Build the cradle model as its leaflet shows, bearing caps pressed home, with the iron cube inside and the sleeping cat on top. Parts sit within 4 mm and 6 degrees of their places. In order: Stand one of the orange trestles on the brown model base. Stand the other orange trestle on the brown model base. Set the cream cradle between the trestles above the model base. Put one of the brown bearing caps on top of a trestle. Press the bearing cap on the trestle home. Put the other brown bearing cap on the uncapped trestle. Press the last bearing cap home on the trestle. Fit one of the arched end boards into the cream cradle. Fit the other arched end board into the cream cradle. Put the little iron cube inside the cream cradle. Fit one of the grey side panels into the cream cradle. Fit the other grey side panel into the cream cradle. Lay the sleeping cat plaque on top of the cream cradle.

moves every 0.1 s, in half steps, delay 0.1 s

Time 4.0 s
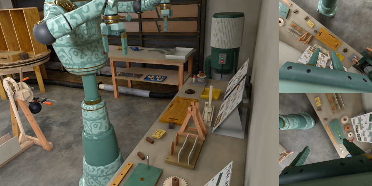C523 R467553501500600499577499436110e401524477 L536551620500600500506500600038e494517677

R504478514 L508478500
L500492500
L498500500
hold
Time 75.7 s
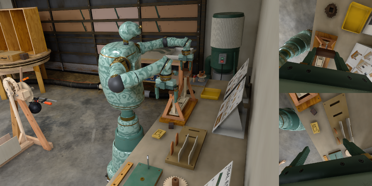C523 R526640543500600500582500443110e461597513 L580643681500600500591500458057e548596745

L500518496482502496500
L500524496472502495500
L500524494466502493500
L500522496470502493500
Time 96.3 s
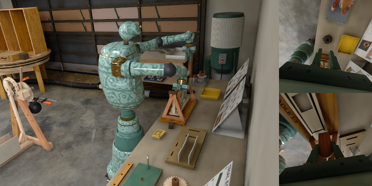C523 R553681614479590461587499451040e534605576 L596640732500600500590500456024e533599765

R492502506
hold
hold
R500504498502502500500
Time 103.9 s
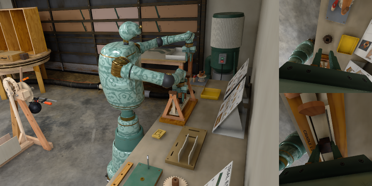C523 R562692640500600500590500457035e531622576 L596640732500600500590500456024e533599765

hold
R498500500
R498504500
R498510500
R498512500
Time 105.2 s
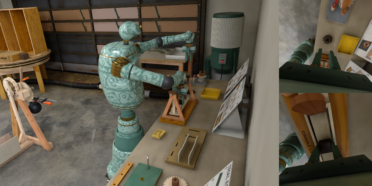C523 R562696640500600500590500457035e531624577 L596640732500600500590500456024e533599765

hold
hold
hold
hold
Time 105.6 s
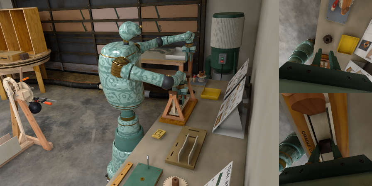C523 R562696640500600500590500457035e531624577 L596640732500600500590500456024e533599765

R498500500500502500514
hold
hold
hold
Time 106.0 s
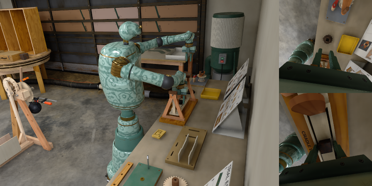C523 R562696640500600500590500456049e531624577 L596640732500600500590500456024e533599765

R500490498
R500470500
R502454492
R508452480
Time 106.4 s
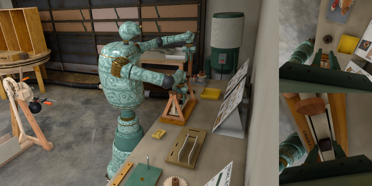C523 R562692640500600500590500456049e531623576 L596640732500600500590500456024e533599765

R517456456
R526458427
R532460405
R530464393
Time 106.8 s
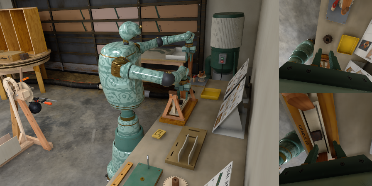C523 R566683629500600500590500456049e531616568 L596640732500600500590500456024e533599765

R525468385
R517476382
R509484376500500500500
R499492372
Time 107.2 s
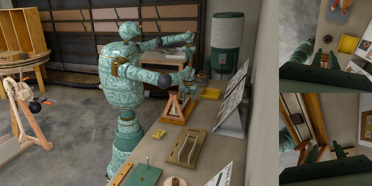C523 R571677604500600500590500456049e524613552 L596640732500600500590500456024e533599765

R487500372500500500479
R477506377
R469510377
R463514379
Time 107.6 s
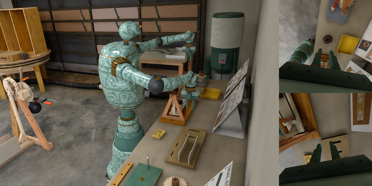C523 R568677578500600501590500456028e512612536 L596640732500600500590500456024e533599765

R461516381
R457518381
R457518381
R457518381498500500500
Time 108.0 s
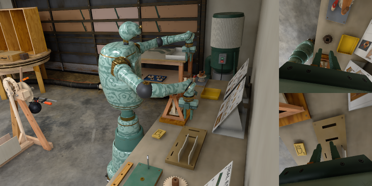C523 R560681552500600501590500456028e496613524 L596640732500600500590500456024e533599765

R457518381
R457518381
R459518385
R461516393
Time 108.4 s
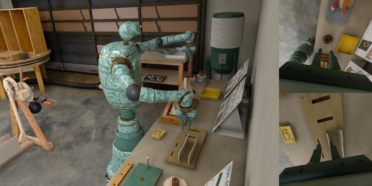C523 R551685527500600500590500456028e482613518 L596640732500600500590500456024e533599765

R470512411
R478508432
R487504460
R494502484
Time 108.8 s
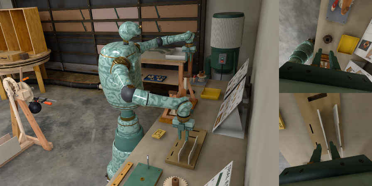C523 R545688510500600500590500456028e476613516 L596640732500600500590500456024e533599765

hold
hold
hold
R500512500500500502500
R500528500
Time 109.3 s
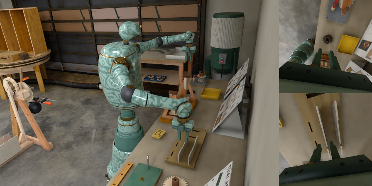C523 R545688509500600500590500456028e475613516 L596640732500600500590500456024e533599765

R500544502
R500552500
R500546500
R500536500
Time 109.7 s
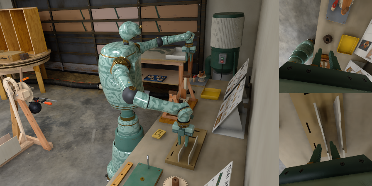C523 R545696509499600500590501456028e478617517 L596640732500600500590500456024e533599765

R500520500500500500500
R500510502500500500472
hold
hold
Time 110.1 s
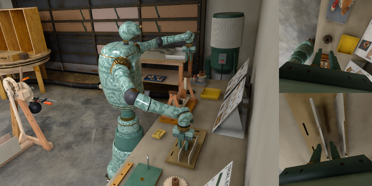C523 R545702509499600500590501456026e479619518 L596640732500600500590500456024e533599765

hold
R498496500
R498478500
R500458502
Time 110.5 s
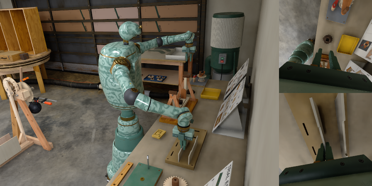C523 R545701509499600500590501456004e479619518 L596640732500600500590500456024e533599765

R500448512e492472492
R501446526
R503436550
R504426574
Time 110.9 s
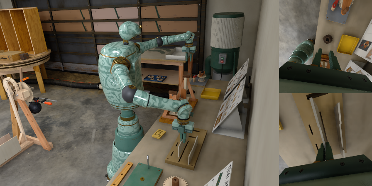C523 R545690512499600500590501456004e477614516 L596640732500600500590500456024e533599765

R506418592
R506418602
R506422606
R509424610
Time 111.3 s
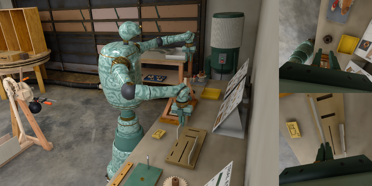C523 R547674532499600500590500456004e476609516 L596640732500600500590500456024e533599765

R509426612
R507430612
R507432616502498500500
R507434618
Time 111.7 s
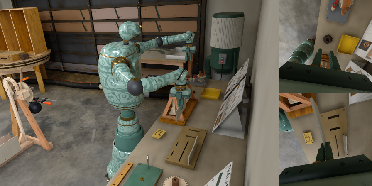C523 R548658555499600500590500456004e484605518 L596640732500600500590500456024e533599765

R507438618e573458536
R507442620
R509444622
R507450624
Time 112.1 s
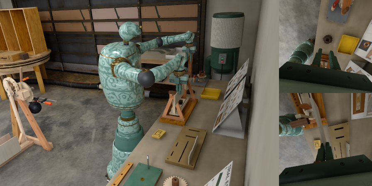C523 R550646580499600500590500457004e499597525 L596640732500600500590500456024e534600765

R505456624
R505464620
R503478622
R499494628
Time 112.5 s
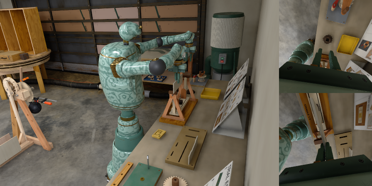C523 R551637605499600499590501457004e515587540 L596640732500600500590500456024e534599765

R495514626502500498500
R491536614e550520585 Le500498500
R488568598
R490592580
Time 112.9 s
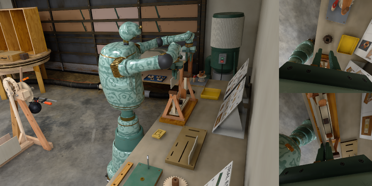C523 R550642630500600499590500457004e527585559 L596640732500600500590500456024e534599765

R495614556
R501624532
R510624512
R518612500
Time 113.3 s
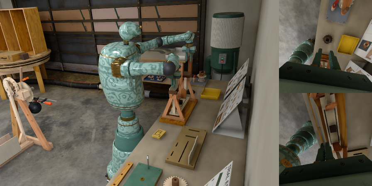C523 R549666641499600500590500457004e533600570 L596640732500600500590500456024e533599765

R520588496e492572504
R516560494e492552502
R510532494
R504512496
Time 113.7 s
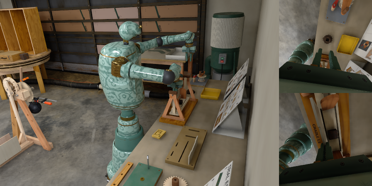C523 R553682640500600500590500457004e532614572 L596640732500600500590500456024e533599765

hold
hold
R502504498
R506510496498500500500
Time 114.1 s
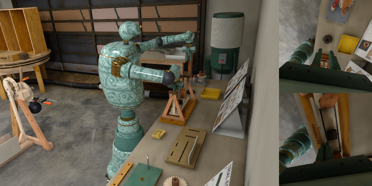C523 R553683640500600500590500457004e532616572 L596640732500600500590500456024e533599765

R506512496
R504508498
R502510500500502500500
R500514500
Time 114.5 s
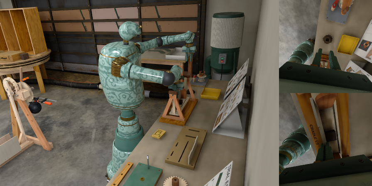C523 R554685639500600499590500457004e532617572 L596640732500600500590500456024e533599765

R498516500
R498518500
hold
R498502500
